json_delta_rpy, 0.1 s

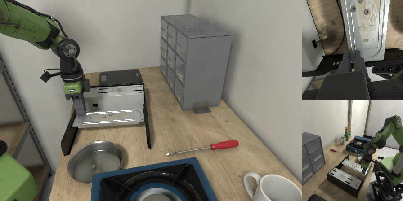R 27 420 933, 0 0 -100, 68 -73 0, 13. Camera 563 84 1335, -48 69 -54, 83 56 -2

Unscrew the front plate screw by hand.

{"arm": {"position": {"x": 0.7, "y": -1.8, "z": 0.0}, "rotation": {"roll": 0.2, "pitch": 0.1, "yaw": -8.9}}}
